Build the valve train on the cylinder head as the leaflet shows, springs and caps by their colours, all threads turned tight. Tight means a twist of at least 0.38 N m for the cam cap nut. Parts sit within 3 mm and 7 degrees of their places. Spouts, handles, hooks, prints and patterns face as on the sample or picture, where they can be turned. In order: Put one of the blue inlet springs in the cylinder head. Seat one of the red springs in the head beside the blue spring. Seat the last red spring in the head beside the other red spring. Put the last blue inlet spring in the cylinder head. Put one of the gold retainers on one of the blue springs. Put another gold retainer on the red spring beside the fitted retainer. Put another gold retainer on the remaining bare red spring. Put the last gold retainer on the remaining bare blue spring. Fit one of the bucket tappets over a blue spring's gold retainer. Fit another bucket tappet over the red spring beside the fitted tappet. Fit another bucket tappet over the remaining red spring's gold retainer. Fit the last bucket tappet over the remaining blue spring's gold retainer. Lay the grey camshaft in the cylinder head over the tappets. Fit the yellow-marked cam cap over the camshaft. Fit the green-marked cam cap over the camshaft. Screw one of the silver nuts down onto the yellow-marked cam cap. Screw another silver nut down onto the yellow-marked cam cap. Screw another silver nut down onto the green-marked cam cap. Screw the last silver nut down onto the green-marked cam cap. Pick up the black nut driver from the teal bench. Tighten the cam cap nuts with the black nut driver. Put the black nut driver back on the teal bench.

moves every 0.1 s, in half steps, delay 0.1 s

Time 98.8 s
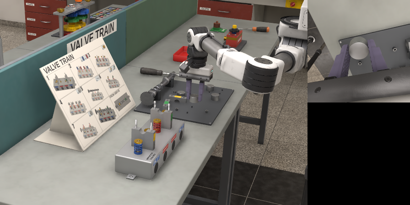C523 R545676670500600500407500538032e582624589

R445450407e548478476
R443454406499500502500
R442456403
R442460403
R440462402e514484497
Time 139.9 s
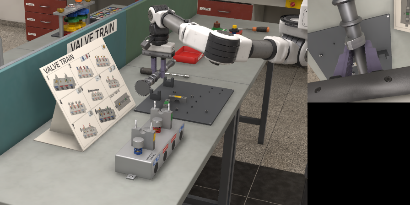C523 R513663687503600499408503538022e561611609

R488462382499498497500e557486441
R489464380e555490449
R488468382e551494456
R490472383497498498500e551494459
R489476380e547492466
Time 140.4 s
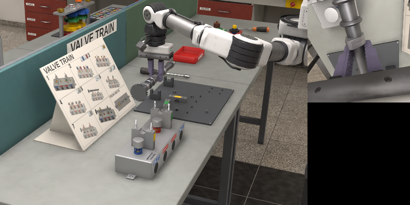C523 R511656659504600499408504538022e573610598

R489482380e546498467
R489490380498500499500e541504471
R488500382e536506475
R489514385e531508479
R492534403497498501500e522520483
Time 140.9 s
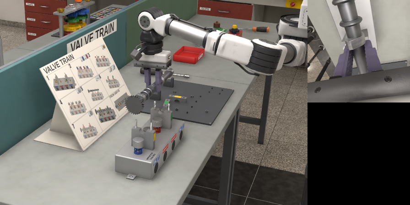C523 R508654628506600498408506538022e584611590

R495550429e518528485
R495546462e507522493
R498532485e502514497
R500512500e501508498
hold
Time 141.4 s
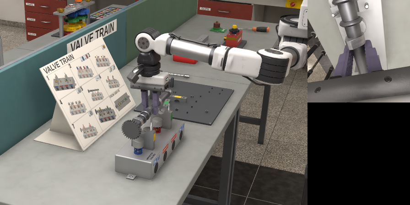C523 R506666612506600498408507538022e588617586

R502492501
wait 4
R502490501
hold
hold
hold
R502502501
R502512501
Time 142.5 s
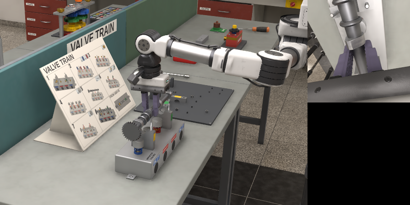C523 R506667612506600498408507538022e588618586

R502522501
R500524500e501512498
R500520500e497508501
R502512501e497504501
R502508501e497504501
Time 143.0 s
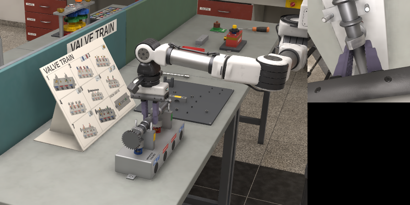C523 R506674612506600497408507538022e588621586

R502504501e497502501
R502502501
hold
hold
R500492500
hold
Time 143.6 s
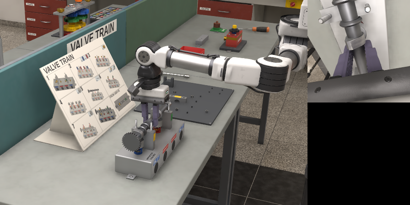C523 R507675612506600497408507537022e588622586

hold
hold
R500500500500500500510
hold
hold
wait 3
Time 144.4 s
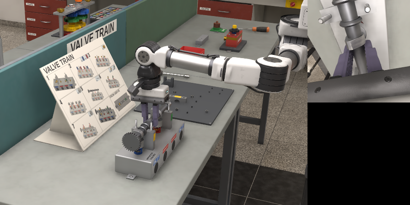C523 R506675612506600497407507537022e588622586

hold
hold
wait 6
R500490500
R500476500
R502454504
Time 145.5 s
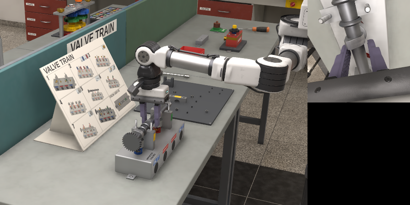C523 R506675612506600497407507537032e588622586

R504438512
R511440540e493466507
R517456567500500500540e493472507
R523476592500500500540e490482508
R527494606502498501540e485492509
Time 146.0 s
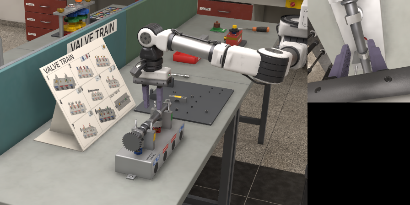C523 R509662620506600497408507537032e587616587

R530508612502498501540e474500515
R530514612502498501540e471502517
R529520609502498501500e467506519
R529524609e462508524
R529528609503498502500e456512529
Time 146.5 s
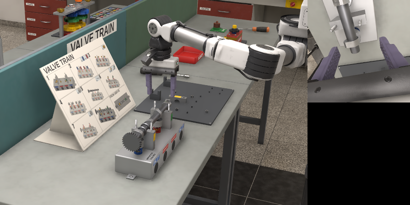C523 R516664651504600498407505536074e579615592

R528532607e454512533
R528534607e451510538
R528534607501498503500e447512545
R527534606e446510549
R528536604502498501500e446514554
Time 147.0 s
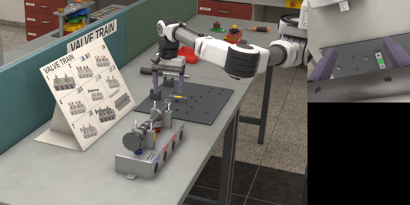C523 R523672676503600498406503535083e569617600

R528540604502498501500e445516558
R528540604e445518567
R528542604501500503500e447520571
R527542601e450518577
R526540596502498501500e457518574
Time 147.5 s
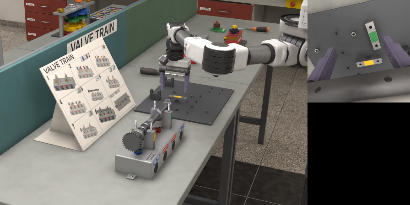C523 R530682703501600499406501533083e554621617

R521538584e464518570
R517530560e476518551
R510520537
R505510515
hold
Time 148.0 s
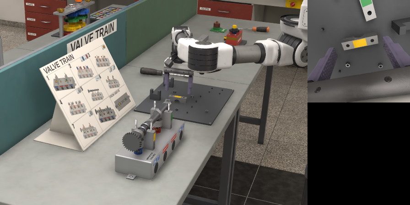C523 R534691722500600499405500533083e546626633

hold
hold
R500514500
R499530502
R499536502
R500530500
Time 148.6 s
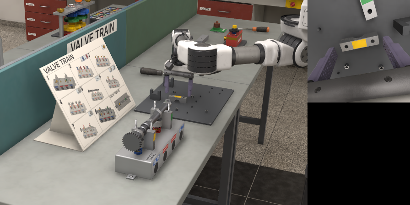C523 R534694722500600500405500533083e546628633

R501518498
hold
hold
R500500500500500500460
R500500500500500500460
R500500500500500500460
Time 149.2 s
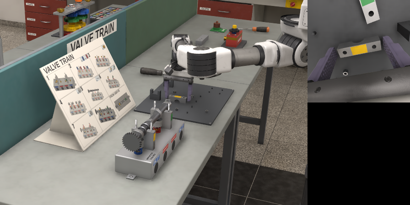C523 R534699722500600500405500533083e546630634

hold
R500500500500500500460
R500500500500500500490
R500500500500500500490
R500500500500500500490
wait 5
R500488500
R499472497
R494450482e508472479
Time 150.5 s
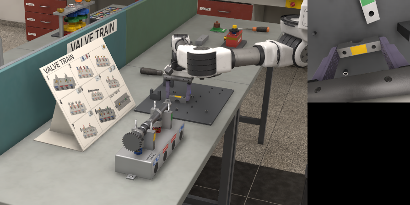C523 R534698722500600500405500533072e546630634

R488434462e516458463
R481430436
R478434418
R475444407500502500500
R473450403e550472427
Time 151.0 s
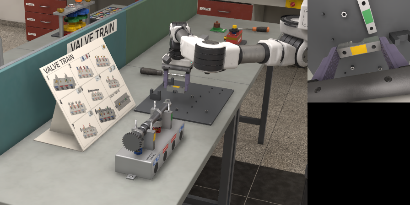C523 R531682710500600500405500533072e551622622

R470456399
R470458399
R471464398
R470466397499502502500e555490445
R471468395e558486449
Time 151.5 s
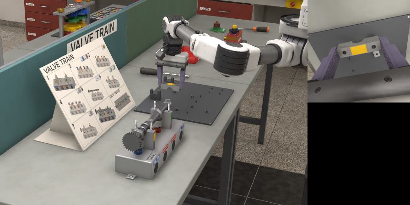C523 R524671684500600500406500534072e565618604

R471470395e557486453
R469472394500502500500e554494458
R469474394e547496466
R469476394e545498469
R470478392e538496476
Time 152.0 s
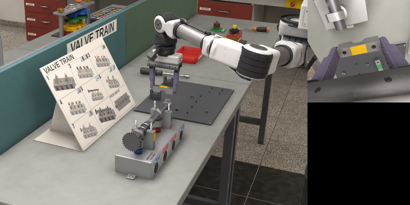C523 R517663657500600501407500535072e579615592

R470480392497502501500e537496478
R470482392e528494485
R470484392e525498487
R470486392500502500500e521500489
R468490391e517500492
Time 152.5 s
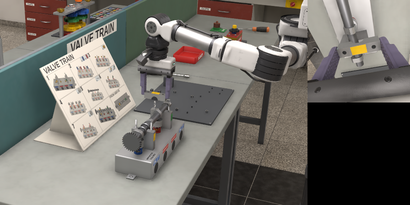C523 R509658629500600500407500536072e587615587

R470496392e508502495
R472504401e504504498
R475510414e500504500
R483514440
R489518468
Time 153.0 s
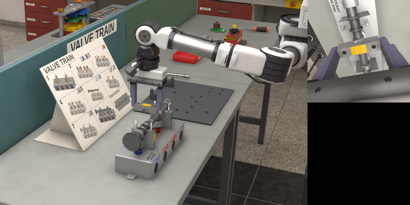C523 R502657603500600501407500537072e589615586

R496512488
hold
hold
hold
hold
R499512502
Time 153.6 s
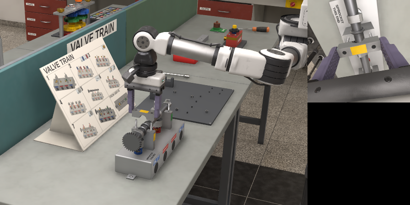C523 R501660598500600500407500537072e589617586

R499522502
R499532502
R502534501
R502530501
R500524500
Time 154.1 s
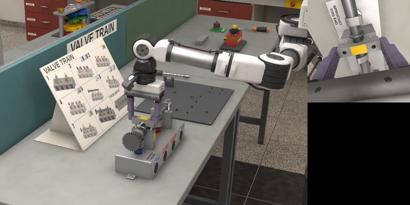C523 R501666599500600500407500537072e589620586

R500518500
R500514500
R500508500
hold
hold
R500502500499500502510
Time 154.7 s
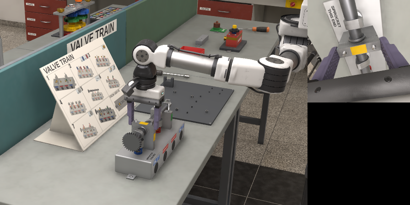C523 R501670599501600500407501537072e589623585

Re504494498
hold
R500502500
hold
hold
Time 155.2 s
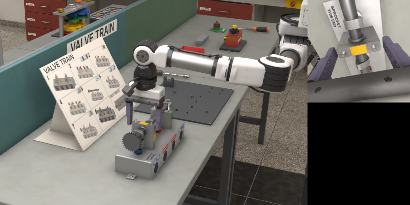C523 R501670599500600499407500537082e590622585

hold
R500486500
R501472506
R506460532500502500500
R512458561501506498500e497476505
R518466589501516498500e494480506
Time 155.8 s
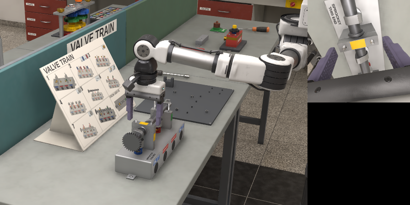C523 R501665601500600500407500538082e589620585

R520478601500526500500e491488506
R521490600500536500500e486496508
R520498593500540500500e486500508
R519500587503540499500e482500510
R517504586503540499500
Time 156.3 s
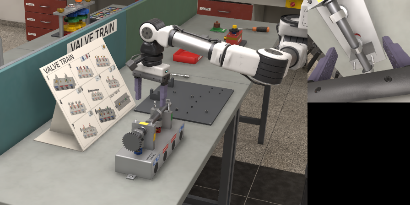C523 R506660625500600499419500559082e587617587

R516506585500540500500
R517508583500540500500
R517510583500540500500e470504519
R519512584500540500500e469502521
R519514584500540500500e467504522
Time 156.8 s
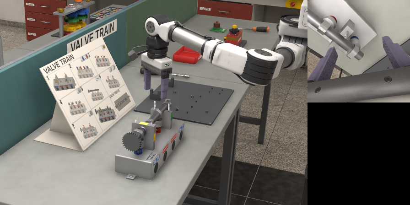C523 R511662649500600499448500586082e578618592

R517516586503540499500e462510528
R517518583503540499500e459514531
R517520583500540500500e457512535
R519524584500540500500e460508534
R517526586500540500500
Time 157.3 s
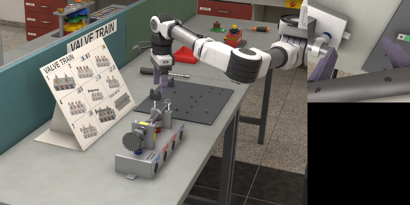C523 R515666669500600500479500598082e570620599

R519530587500540500500
R520534590502538501500
R519546594502532501500e453522553
R521556595501526498500e453522560
R519566584500516500500
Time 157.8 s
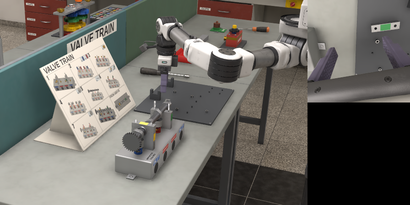C523 R520675692500600500513500599082e558625611

R514572565
R508558540502502501500
R504540517
R501520503
R500508500
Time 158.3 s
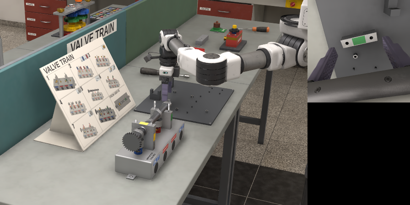C523 R522690706500600500520500598082e552632621

hold
hold
R500514500
R500530500
R500536500e500512504
